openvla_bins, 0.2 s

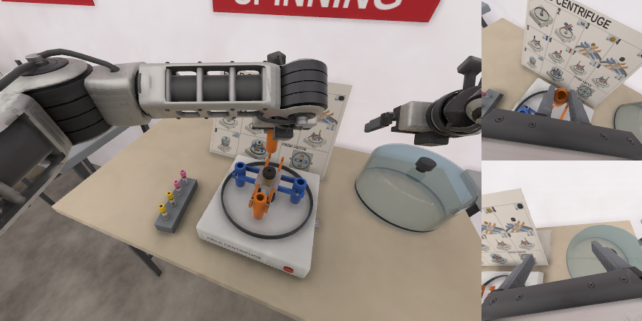R 361 -70 443, 13 3 99, 98 13 -13, 110. L 79 -81 453, 1 3 100, 100 2 -1, 26. Base. Head -1 44. Camera 491, 0 -72 -69

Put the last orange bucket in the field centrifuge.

128 128 128 128 128 128 255 138 136 136 128 128 128 0 128 128 128 128 128
